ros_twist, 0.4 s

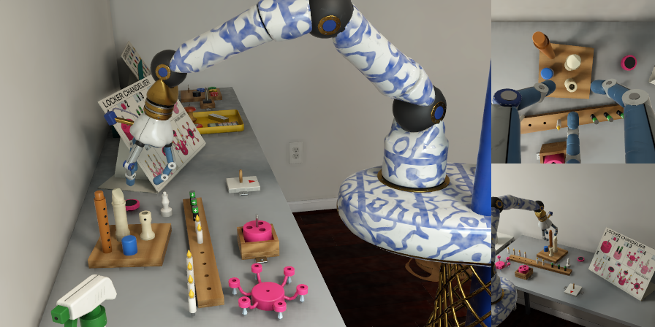R 659 150 181, 35 -2 -94, -25 -97 -7, 56, tips 0 -36 146, 31 18 147, -31 18 147. Camera 246 1168 623, 16 -92 -37, -99 -16 -3

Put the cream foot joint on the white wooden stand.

twist: {linear: {x: 0.005, y: -0.010, z: -0.079}, angular: {x: -0.34, y: 0.09, z: -0.49}}
gripper: {position: 0.056}
thumb: {thumb_x: 0.000, thumb_y: 0.000, thumb_z: 0.000}
index: {index_x: 0.000, index_y: 0.000, index_z: 0.000}
middle: {middle_x: 0.000, middle_y: 0.000, middle_z: 0.000}
